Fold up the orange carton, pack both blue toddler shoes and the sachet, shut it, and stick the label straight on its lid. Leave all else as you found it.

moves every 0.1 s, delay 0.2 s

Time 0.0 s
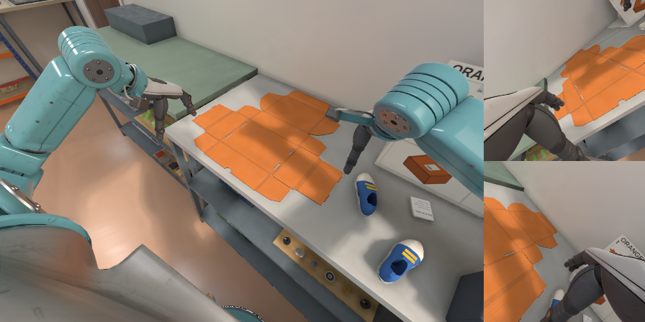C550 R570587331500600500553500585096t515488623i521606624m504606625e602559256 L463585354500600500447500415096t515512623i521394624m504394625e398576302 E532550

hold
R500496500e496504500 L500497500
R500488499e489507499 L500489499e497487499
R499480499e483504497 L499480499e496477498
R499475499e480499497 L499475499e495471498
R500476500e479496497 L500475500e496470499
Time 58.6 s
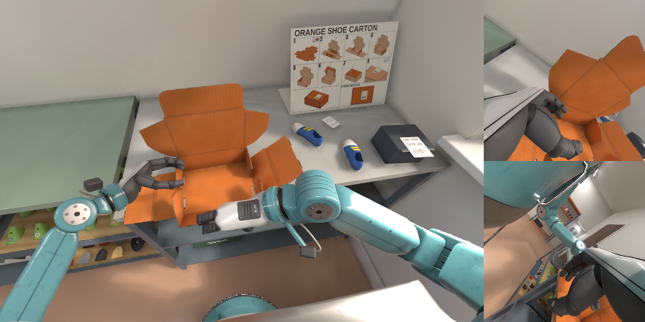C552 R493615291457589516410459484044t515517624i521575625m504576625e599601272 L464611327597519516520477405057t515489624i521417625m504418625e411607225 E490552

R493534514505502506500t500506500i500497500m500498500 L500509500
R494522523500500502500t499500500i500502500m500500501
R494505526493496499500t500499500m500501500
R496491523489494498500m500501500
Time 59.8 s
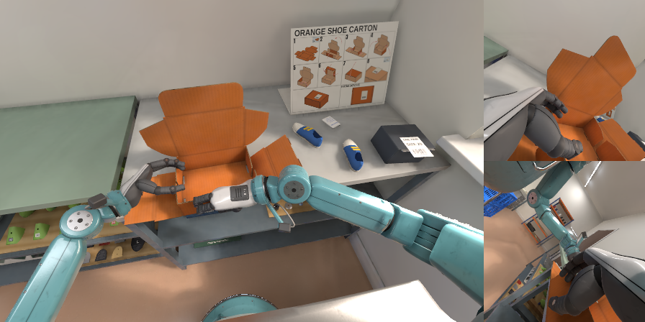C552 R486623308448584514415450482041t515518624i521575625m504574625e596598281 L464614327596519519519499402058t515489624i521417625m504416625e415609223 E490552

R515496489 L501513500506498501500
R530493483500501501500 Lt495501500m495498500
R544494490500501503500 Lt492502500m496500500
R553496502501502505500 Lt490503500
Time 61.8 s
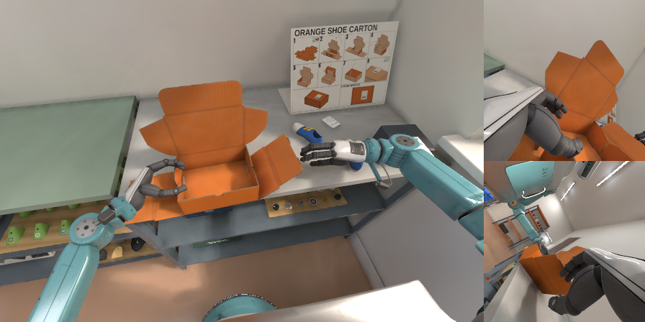C552 R553615343428565523431429485042t515518624i521575625m504575625e618587271 L464615327595519526523514404055t517487624i521417625m503418625e422612220 E490552

Lt481510497
Lt491506499i500501500m499500500
Lt497499500i500504500m500502500
R490502503 Lt498494500i500506500m500503500
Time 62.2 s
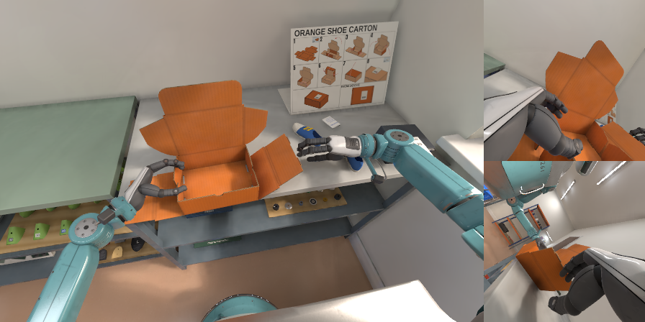C552 R552615346428566523431429485042t515518624i521575625m504575625e615587275 L464615327595519526523514404056t516488624i521417625m504417625e422612220 E490552

R477503505500499499500 L502511499t496494500
R470496505500499497500 L502509501t494498500i500501500m498501500
R470485503500500496500 L502509502t493501500i500499500
R469479501501500496500m501500500 L503509502t493502500i500497500m498500500
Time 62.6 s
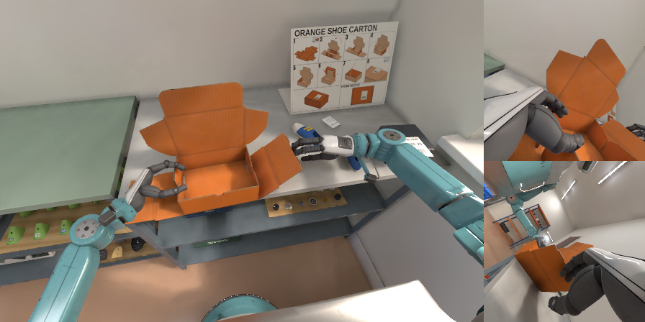C552 R547615347428566523430430485042t515518624i521575625m503575625e613588276 L464616327595519525523514404048t522483625i521422625m506418625e422612220 E490552

R469479500501500495500e502492508 L503509502t493503500
R467482500501500495500e501492511 L502509502
R466485499501500494500 Lt493502500i500498500
R466490498501500494500 Lt493502500
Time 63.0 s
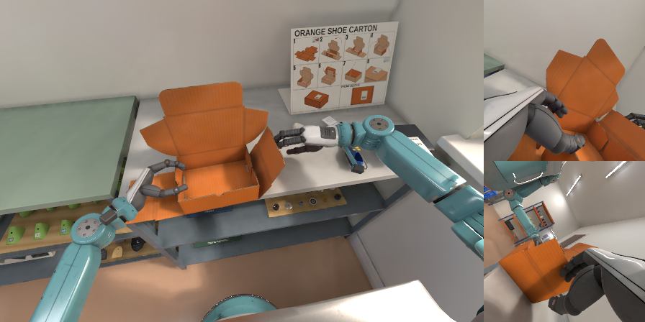C552 R534607347434571523425435484042t515518624i521575625m504575625e613587279 L464616328595519526523515404052t523486625i521420625m507419625e423612221 E490552

R467494498502500494500
R470500497502500493500
R472505496502500492500 Lm497499501
R474511496502500490500
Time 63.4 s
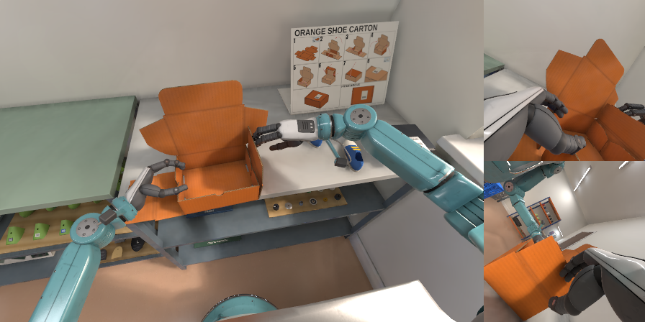C552 R520603346440576525420443482042t515518624i521575625m504575625e611584284 L464616328595519525523515404053t523487625i521418625m507419625e423612221 E490552

R475517496503500487500
R479521496503500484500 Lm497499500
R484521497503500482500
R491522499504500482500
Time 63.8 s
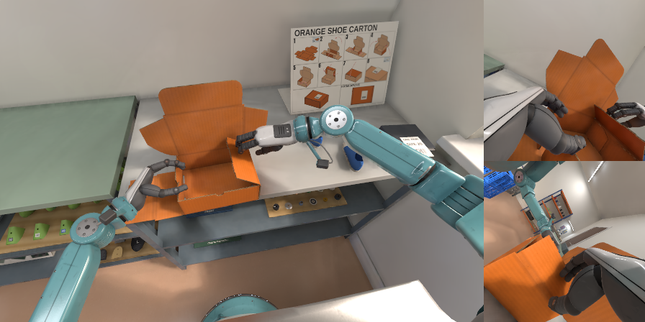C552 R510608344453584528412457480041t515518624i521575625m504575625e606583290 L464616328595519525523515404054t523487625i521418625m507418626e423612221 E490552

R497525501504500482500e489493513
R500528505503500483500i500502500
R501528509503500484500
R502526511503500487500
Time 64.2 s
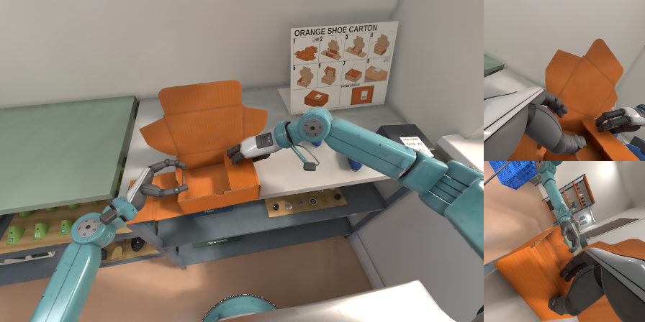C552 R508618344476591533404482479042t515518624i521575625m504575625e602580296 L464616328595519525523515404054t523487625i521418625m507417625e423612221 E490552

R504523512502500490500
R504515510501500494500i500498501
R502507505
Ri501497500
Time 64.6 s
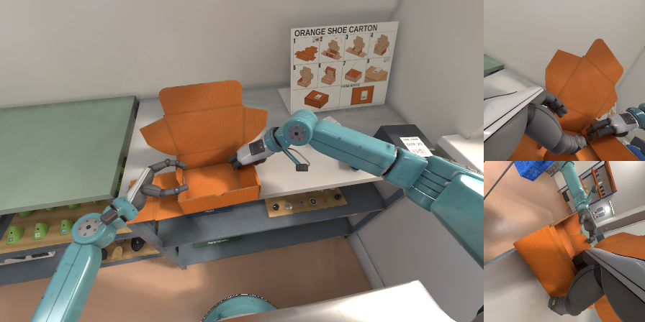C552 R509628348491593536402499478043t515518624i521577625m504575625e596580299 L464616328595519526523515404054t523487625i521418625m507417625e423612221 E490552

hold
hold
Ri500497500
L500501501500500500500
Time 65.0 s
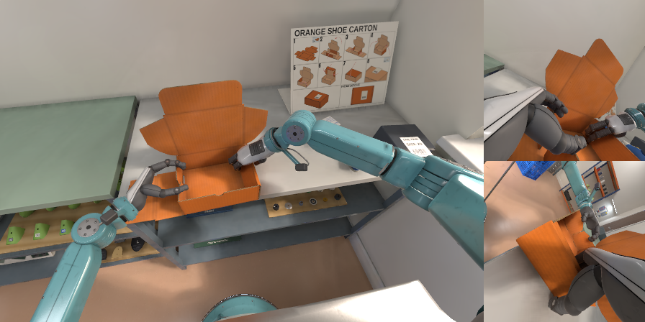C552 R510628348492593536402500478043t515518624i522576626m504575625e596581300 L464616328595519526523515404054t523487625i521418625m507417625e423612221 E490552

hold
Ri499497499 L500502501
hold
hold
L500500501500500500500
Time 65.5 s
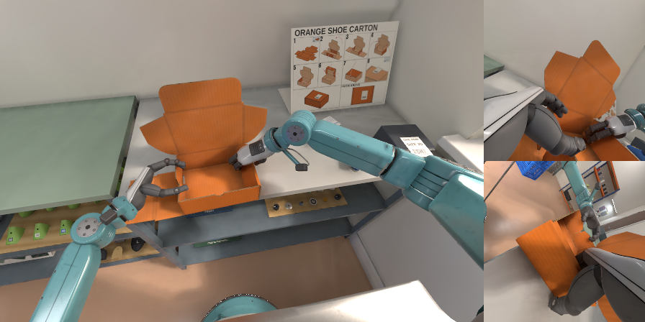C552 R510628348492593536402500478042t515518624i521575626m504575625e596581299 L464615328595519526523516404056t521489625i521418625m505417625e423612221 E490552

hold
hold
hold
L500500500500500500500
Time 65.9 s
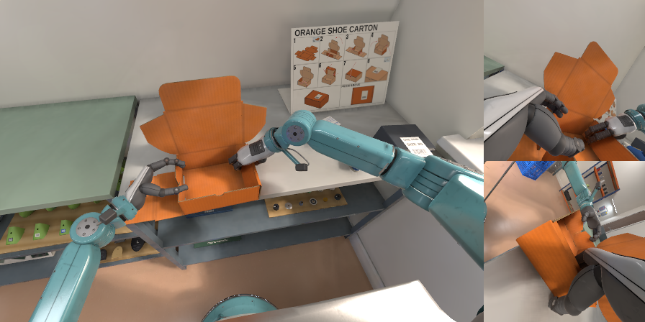C552 R510628348492593536402500478042t515518624i521575625m504575625e596581299 L464615328595519526524516404056t518489625i521418625m505416625e423612220 E490552

Ri500499500
hold
hold
hold
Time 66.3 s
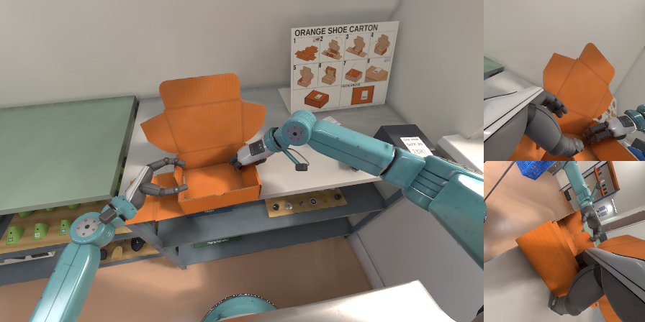C552 R510628348492593536402500478042t515518624i521575625m504575625e596580299 L464615328595519527524516404056t517488625i521418625m504416625e423612220 E490552

R501500502507501503500t500505500i501500500m500495500 Lt498500500i500499500
R501499503513503506500t500511500i500501500m500490500 Lt498502500i500498500m499500500
R502498503516503507500t500507499i500495500m500499500 L500501498498501499500t498503500i500497500m500499500
R502498503517503507500t501514496i499488498m500497498 L499499495m500498500
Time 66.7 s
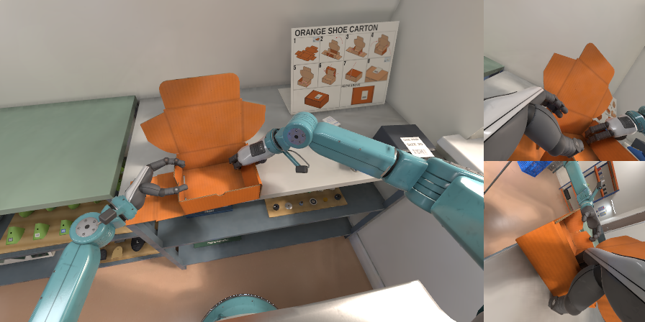C552 R510628349490590542402499480039t515520625i521575625m504573625e597581298 L464615328595519527524516404057t517488625i521418625m504416625e423612220 E490552

R501498502517503507500t502521493i499482496m500495497 L497490495t498503500
R501498502516503507500t502522492i499482495m500493497 L496481496t498502499
R500498501510501505500t502521492i500483495m500491498 L498484498
Rt502515495i500485496m500492499
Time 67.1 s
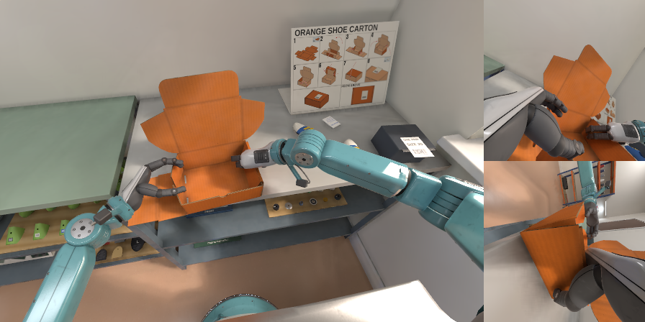C552 R510626350484576563402493483015t516536621i521565624m504568623e602585291 L463612326595519526523514404062t516492625i521415625m504414625e421611219 E490552

Rt502512496m500493499 L500499500
Rt502510497i499489497m500494499
Rt501507498i499492498m500495499
Rt500500501i500497500m500498500
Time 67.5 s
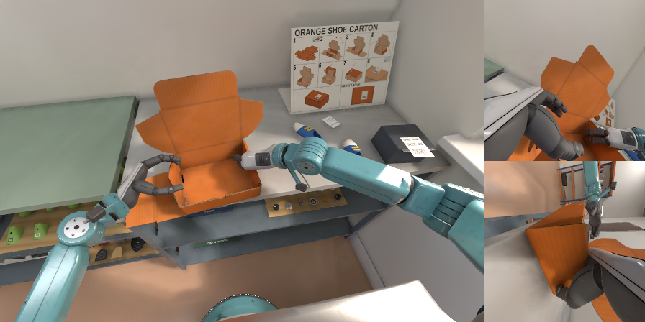C552 R510626351482572567402491483005t516541620i521560624m504563623e604587288 L463609326595519526523514404063t515492624i521415625m504414625e419610219 E490552

Rt500495502i500501500m500500501
Rt500494502i500502500m500501500
Rt500495501m500501500
Rt500500501i500499500m500499500
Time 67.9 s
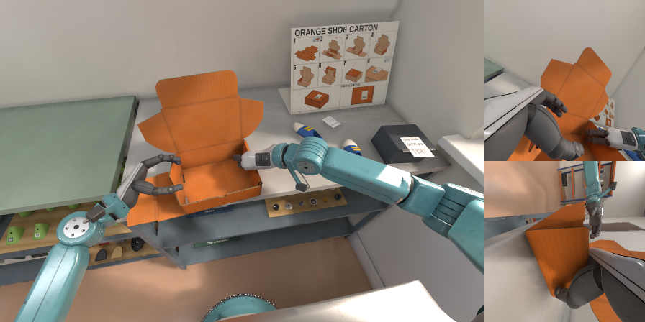C552 R510626351482572567402491483012t515536623i521561625m504563625e604587288 L463609326595519525523514404063t515493624i521415625m504414625e419610219 E490552

Rt500501500
R500499499i500499500
Rt500501500 L500500499
hold
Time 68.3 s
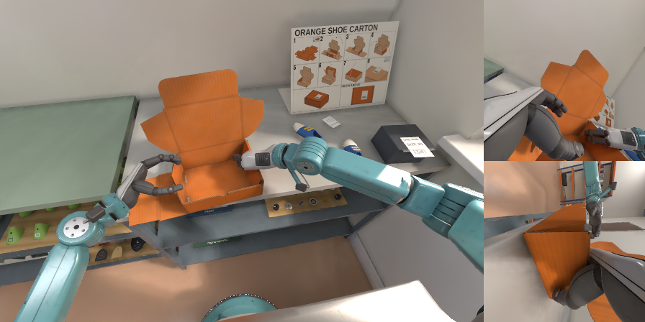C552 R510626351482572567402491483017t515531624i521563625m504564625e604587288 L463609326595519525523514404063t515493624i521415625m504414625e419610219 E490552

Rt500501500i500500501
hold
Ri500499500
Rt500501500m500499500
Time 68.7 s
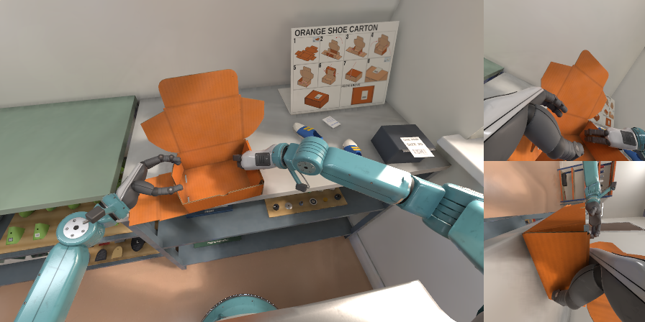C552 R510626351482572567402491483019t515530625i521564626m504564625e604587288 L463609326595518526523514404063t515493624i521415625m504414625e419610219 E490552

Rt501509498i500496499m500498500
R500501500t502519494i499491497m500495498
Rt503527489i499485494m500492496
Rt502525489i499484494m500491496
Ri500486495m500490497
R500501500t502520490i499485494m500490496
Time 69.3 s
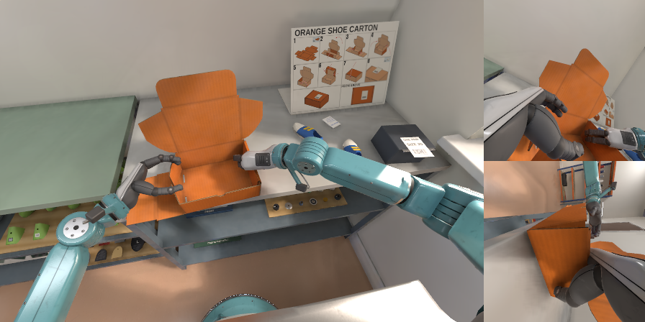C552 R510626351482572567402491483005t516540622i521559624m504561624e604587288 L463609326595519525523514404063t515493624i521415625m504414625e419610219 E490552

Rt502518492i499487495m500491496
R500500500t502513495i499491497m501493497
R500498500t502516493i500489496m501493497
Rt502520491i500488495m501492497
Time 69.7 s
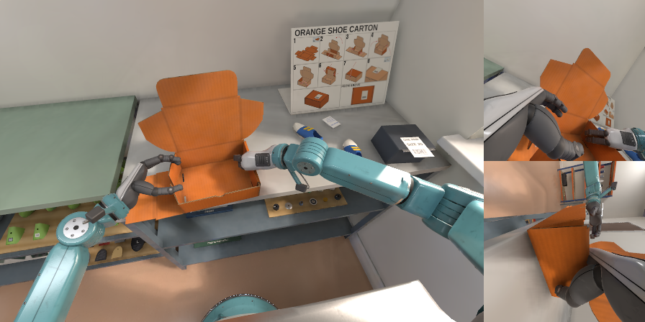C552 R510626351482572567402491483004t515540622i520558624m504560624e604587288 L463609326595519525523514404063t515493624i521415625m504414625e419610219 E490552

R500498500t501514495i500491497m500494498
R500498500
hold
Rt501516494i499490496m500492497
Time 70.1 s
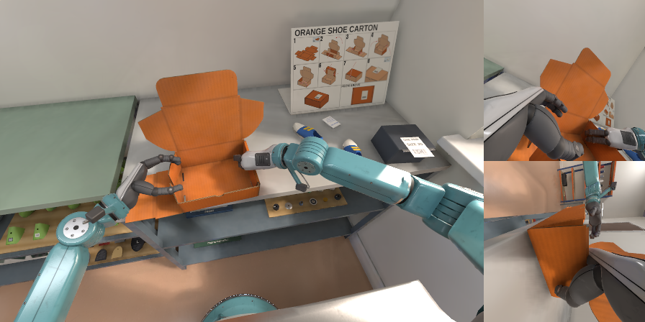C552 R510626351482572567402491483005t516540622i521558624m504560624e604587288 L463609326595519525523514404063t515493624i521415625m504414625e419610219 E490552

hold
hold
Rm501491497
R500502500t501514495i500491497m501492497
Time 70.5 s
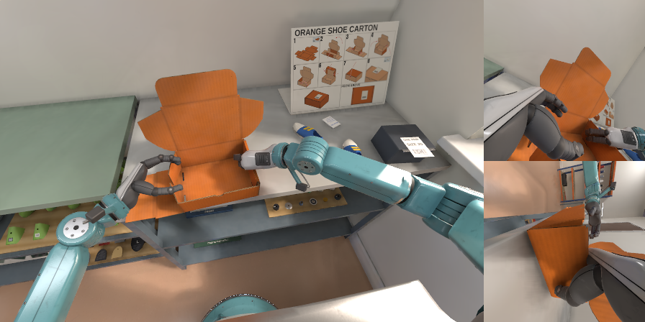C552 R510625351482572567402491483005t515539623i520558624m504560625e604587288 L463609326595519525523514404063t515493624i521415625m504414625e419610219 E490552

R500505500t501513495i500492497
R500506499t501509497i500494499m500494498
R500506500t500505498i500497499m500496498
R500506500t500503499i500498499
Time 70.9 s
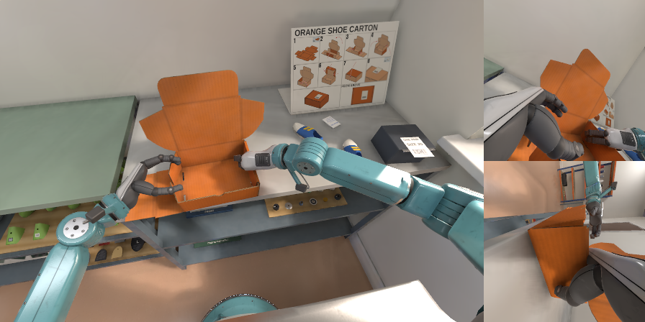C552 R510626351482572567402491483005t515539623i521558624m505560625e604587288 L463609326595519525523514404063t515493624i521415625m504414625e419610219 E490552

R500507500i500498499
R500509500t500505499 L500500501
R501510500t500506498m500497499
R501511500t501507498
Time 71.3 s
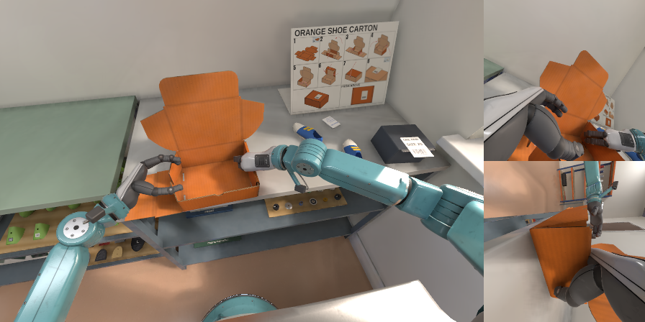C552 R510628351482572567402491483006t515537623i521558624m504559624e603587288 L463609326595519526523514404063t515493624i521415625m504414625e419610219 E490552

R501512500
R501514500t501506498i500496499m500498500
R501515500 L500500501499500500500
R501516500
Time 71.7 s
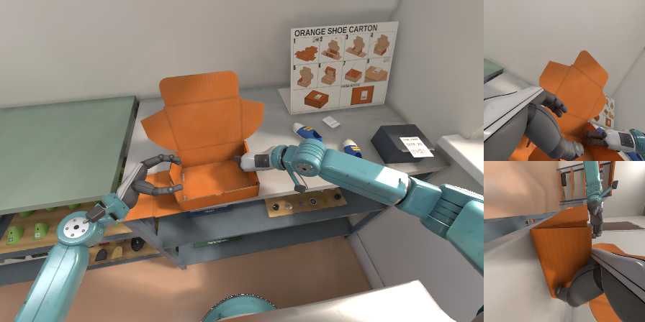C552 R510628351482573566402491483006t514537623i521558624m504559624e603587289 L463609326595519526523514404063t515493624i521415625m504414625e419611219 E490552

R502517500
R502518500
R502519500
R500501501500500500500
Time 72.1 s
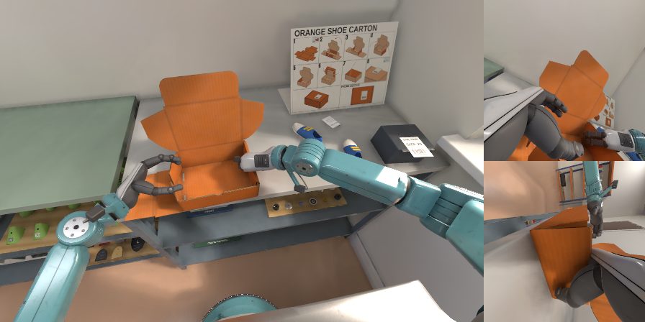C552 R510628351482573566402490483006t513537623i521556624m504559625e603587289 L463609326595519525523514404063t515493624i521415625m504414625e418610219 E490552

R501501501502500500500
Rm500498499
hold
hold
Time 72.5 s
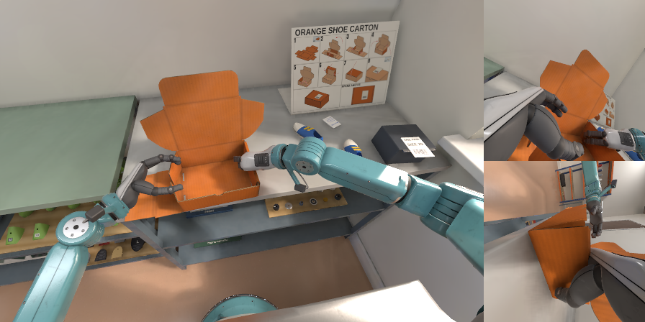C552 R510628350482574565402490484006t513537623i521557624m504559625e603587289 L463609326595519525523513404063t515493624i521415625m504414625e418610218 E490552

R500502500
R501502499502500500500t502509497i500495498m500497498
R501500499504500500500t503519493i499489495m500494497
R501497499504499500500t504527488i499484493m500491496
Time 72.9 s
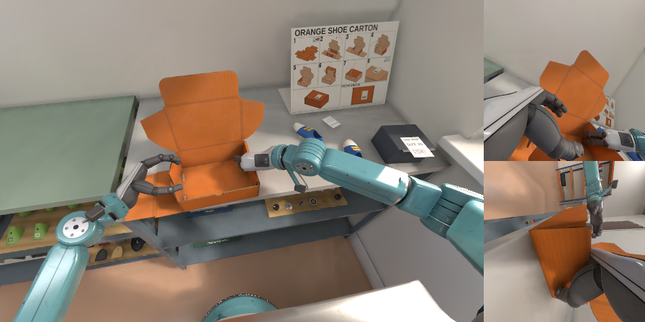C552 R510628351482573566402490484006t514537623i521557624m504559625e603587289 L463609326595519525523513404063t515493624i521415625m504414625e418610219 E490552

R501496499504499500500i499484493
R501496499m501491496
R500496499t503519492i499488495m501493497
R500497500t502517494i500489496m501494498
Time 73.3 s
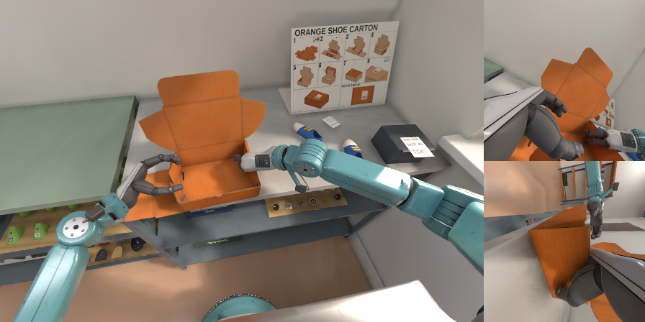C552 R510627350482571568402492483004t514538623i521556624m504558625e604587288 L463609326595519525523513404063t515493624i521415625m504414625e418610219 E490552

R500498500t502517493
hold
R500498500
hold
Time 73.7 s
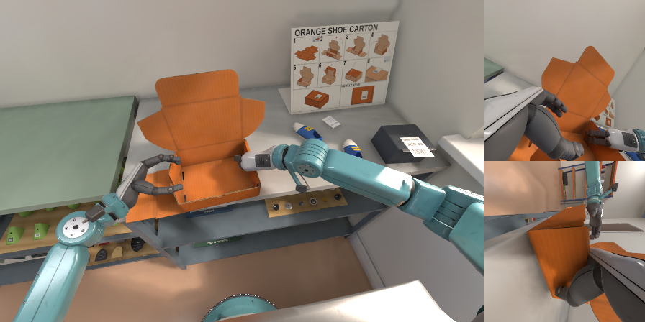C552 R510625350482570569402492483004t514538623i522556624m505559625e604587287 L463609326595519525523513404063t515493624i521415625m504414625e418610219 E490552

hold
hold
R500501500500500502500t501513495i498492496m500495497
R500502500500499505500t501510497i499494498m500496498
R501503500499499505500t501508497i499495498
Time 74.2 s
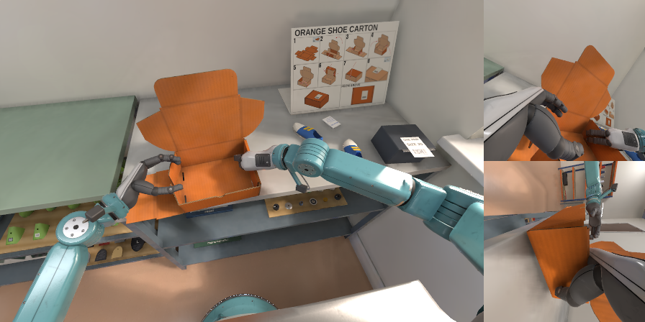C552 R510625350482570569402491483004t514538623i522556625m505559625e604587287 L463609326595519525523513404063t515493624i521415625m504414625e418610219 E490552

R501504500t501507498i500496499m500497499
R500505500t501506498i499497499
R500506500i500498499m500498499
R500507500
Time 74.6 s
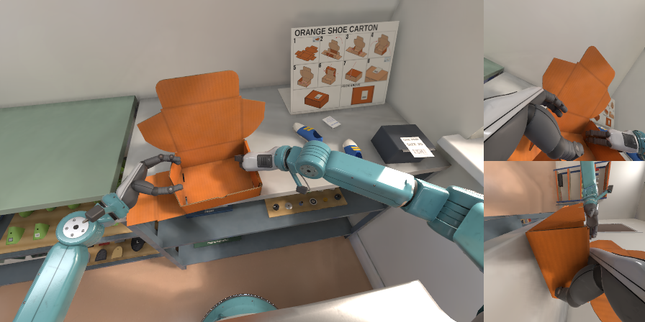C552 R510626350478570568403486482005t513537623i521556624m505559625e605587287 L463609326595519525523513404063t515493624i521415625m504414625e418610219 E490552

R500508500i500497499
R500509499t501507498i499496499m500496499
R501509499502500500500
R501510498
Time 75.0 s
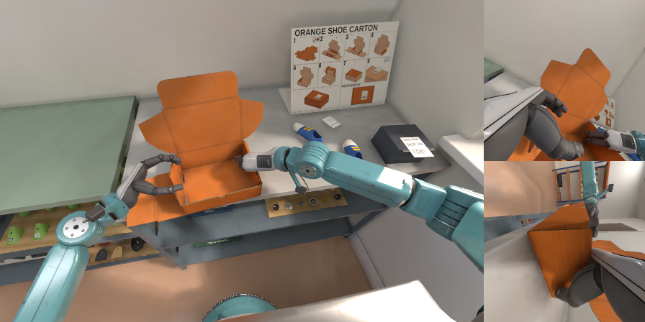C552 R510627351478571567403486483006t514537623i521557624m505560625e605587288 L463609326595519525523513404063t515493624i521415625m504414625e418610219 E490552

R501511498
R501512498i500497499
R502513499t503508498
R502514499
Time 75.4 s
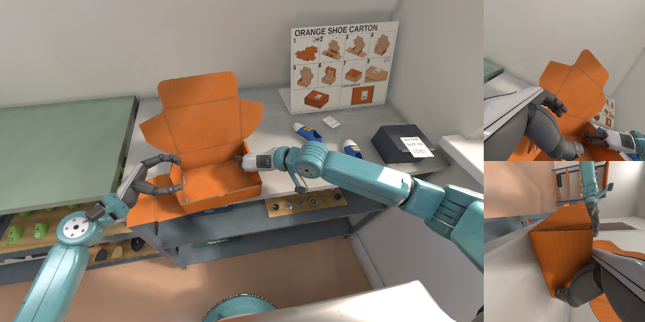C552 R510628351478571566403485483006t513537623i520556625m505559625e604587288 L463609326595519525523513404063t515493624i521415625m504414625e418610219 E490552

R502516499
R502517498
R502518498
R502520499
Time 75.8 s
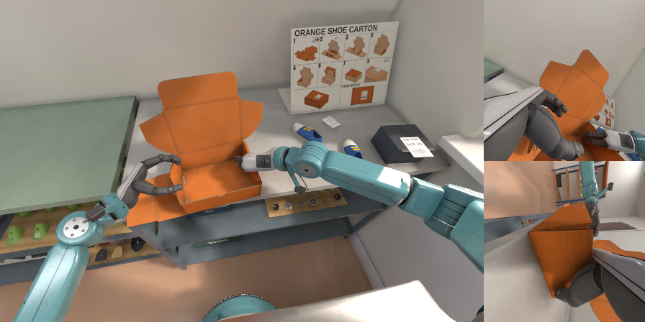C552 R510628351478572566403485483006t513536624i521556625m505559625e604587288 L463609326595519525523514404063t515493624i521415625m504414625e418610219 E490552

R502521499
R502522499
R500501502500500500500
hold
